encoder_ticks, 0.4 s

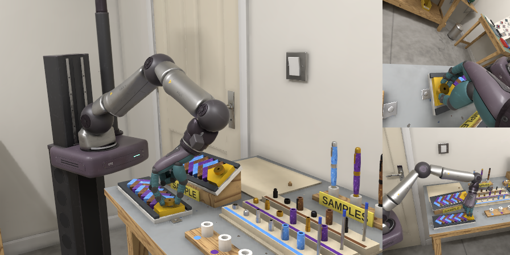R joints -5 60 -37 53 2 97 126, 584 -187 905, 0 -1 -100, -85 -53 0, 20, tips 14 28 124, 24 63 125, 6 63 125, -10 40 59, -21 40 53. Torso joints 610. Base. Camera 1246 -856 1295, -64 74 -22, 76 65 -4
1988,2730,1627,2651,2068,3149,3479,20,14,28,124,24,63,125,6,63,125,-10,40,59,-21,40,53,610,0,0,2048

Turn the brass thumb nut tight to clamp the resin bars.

1996,2734,1629,2639,2078,3162,3490,5,18,38,122,23,58,123,6,58,123,-10,41,57,-21,41,51,610,0,0,2048
